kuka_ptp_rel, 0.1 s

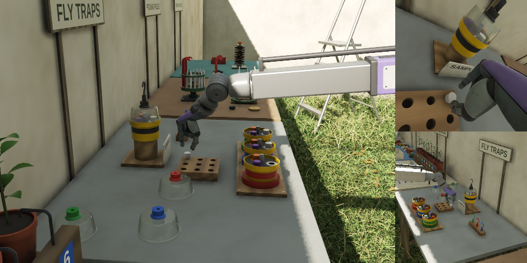R joints 9 83 293 -22 -53 40, 904 -177 78, 0 1 -100, 77 -64 -1, 13, tips 15 25 122, 15 70 123, 6 36 86, -8 31 78, -18 33 70. Torso joints 672. Base. Camera 822 1071 521, 4 -95 -30, -100 -4 0

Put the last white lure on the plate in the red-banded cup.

PTP_REL {A1 -0.06, A2 -0.45, A3 -0.4, A4 -0.55, A5 0.54, A6 0.45}
GRIP(13.2)
